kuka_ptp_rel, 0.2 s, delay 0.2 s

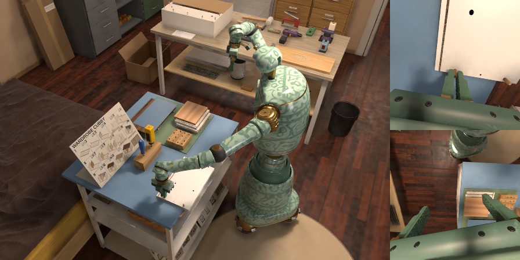R joints 139 52 -82 123 -101 138 -154, 339 -235 407, 0 0 -100, 0 100 0, 110. L joints 81 48 -79 34 114 -92 85, 575 544 43, 0 2 -100, -96 28 1, 6. Torso joints 271. Base. Camera 172 1575 1562, 16 -71 -69, -98 -22 0

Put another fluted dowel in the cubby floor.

L: PTP_REL {A1 -0.21, A2 -0.39, A3 0.08, A4 -0.67, A5 -0.10, A6 0.33, A7 -0.44}
L: GRIP(0.2)
